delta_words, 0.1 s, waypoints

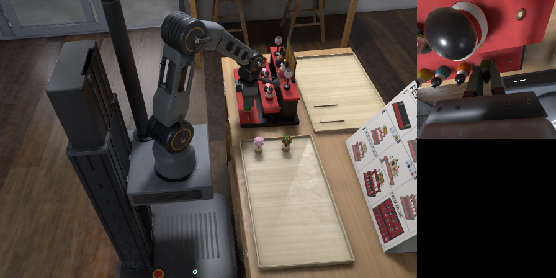R 99 899 1066, -1 100 0, 2 0 -100, 17. Base. Camera 962, -4 72 70, 100 6 0

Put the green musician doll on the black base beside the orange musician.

R down 4 tipaway 0 close 5 B500500500
